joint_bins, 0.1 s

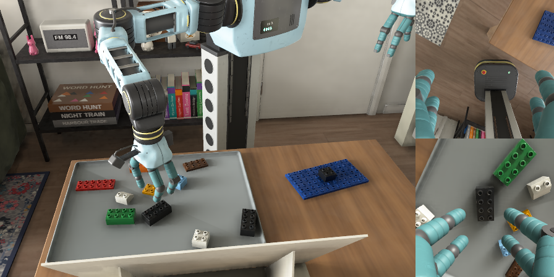R joints 79 95 -85 87 -88 84 -16, 370 -584 96, 0 1 -100, -99 -12 0, 43, tips 19 -30 131, 19 30 131, -19 29 131, -19 -29 131. L joints 95 31 -67 95 -83 115 -24, 453 114 288, 0 0 -100, 0 -100 0, 112, tips 19 66 131, 19 -66 131, -19 -66 131, -19 66 131. Torso joints 617. Base. Camera 938 -831 655, -67 46 -58, 57 82 -1

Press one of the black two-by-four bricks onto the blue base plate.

125 126 126 126 129 123 127 99 128 128 128 128 128 128 128 128 128 128 128 128 128 128 128 128 128 128 128 255 128 128 128 128 128 128 128 128 128 128 128 128 128 128 128 128
